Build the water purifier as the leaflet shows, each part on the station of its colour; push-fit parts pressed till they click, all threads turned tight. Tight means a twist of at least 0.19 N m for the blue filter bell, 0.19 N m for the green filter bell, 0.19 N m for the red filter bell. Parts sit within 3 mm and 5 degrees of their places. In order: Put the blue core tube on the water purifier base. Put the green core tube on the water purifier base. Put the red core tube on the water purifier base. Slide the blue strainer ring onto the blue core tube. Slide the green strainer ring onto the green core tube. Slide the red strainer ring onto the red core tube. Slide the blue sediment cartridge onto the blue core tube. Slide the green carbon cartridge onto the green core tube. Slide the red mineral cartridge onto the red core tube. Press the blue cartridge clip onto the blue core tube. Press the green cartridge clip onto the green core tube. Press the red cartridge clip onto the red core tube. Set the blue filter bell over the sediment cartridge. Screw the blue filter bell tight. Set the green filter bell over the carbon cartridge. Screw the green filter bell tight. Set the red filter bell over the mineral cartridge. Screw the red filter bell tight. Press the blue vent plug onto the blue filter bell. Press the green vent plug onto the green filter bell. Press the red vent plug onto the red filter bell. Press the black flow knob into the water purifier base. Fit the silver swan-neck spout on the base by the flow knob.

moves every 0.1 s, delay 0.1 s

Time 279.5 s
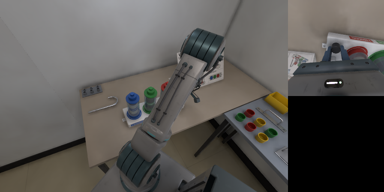C549 R558679393488598517420501440029e540551336 E448549

R500514500
R500514500
hold
hold
R500506500
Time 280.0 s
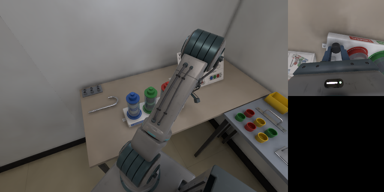C549 R559680393488598518420501439029e541552336 E448549

R500499500
R500498500
hold
hold
R500498500499500500516
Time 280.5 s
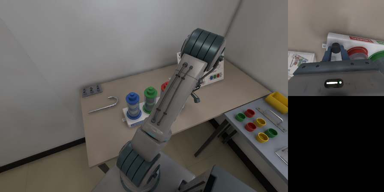C549 R558679392488598518420501440029e540551335 E448549

hold
R500499500500500500500
R500500500
R500491500
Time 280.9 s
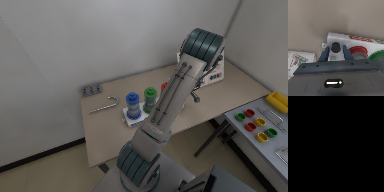C549 R558679393488598517420501440045e540551335 E448549

R500476500
R500460500500500500494
R500450499
R500444500
